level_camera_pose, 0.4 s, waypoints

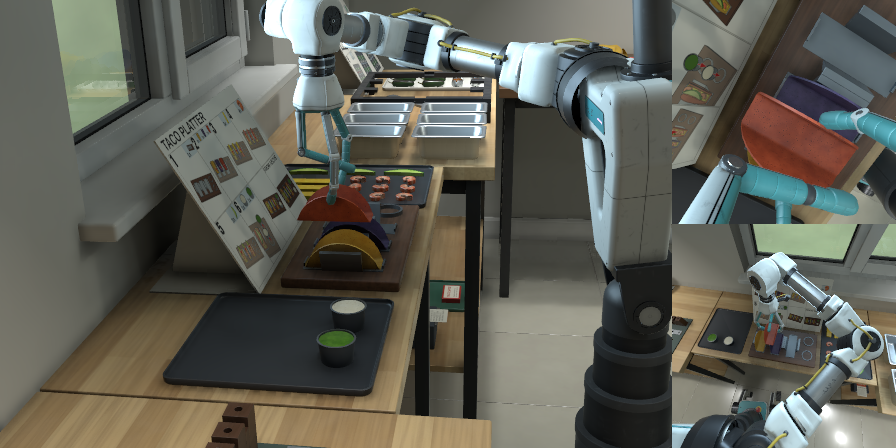R -44 478 1408, -1 100 0, 98 1 -18, 79, tips 0 53 154, 37 21 200, -37 21 200. Camera 614, -2 36 93, 100 4 0
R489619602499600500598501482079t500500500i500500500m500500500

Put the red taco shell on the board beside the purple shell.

R500622629500600501599500483064i494499499m506499499
